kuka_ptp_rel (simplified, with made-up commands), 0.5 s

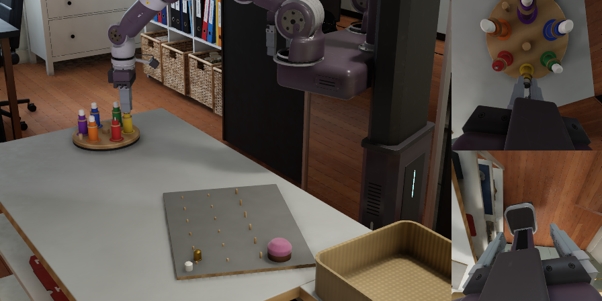R joints -14 5 30 121 0 24 14, 328 -124 217, 0 0 -100, 0 -100 0, 94. L joints 16 61 19 53 0 47 20, 567 332 98, 0 1 -100, 58 -82 0, 15. Torso joints 803. Base. Camera -882 1661 789, 58 -71 -39, -78 -62 -1

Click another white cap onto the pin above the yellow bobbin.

R: PTP_REL {A1 -0.02, A2 -0.12, A3 0.06, A4 0.16, A5 -0.01, A6 -0.14, A7 0.03}
L: PTP_REL {A1 0.01, A2 -0.97, A3 0.37, A4 0.79, A5 0.01, A6 -0.45, A7 0.05}
L: GRIP(13.5)
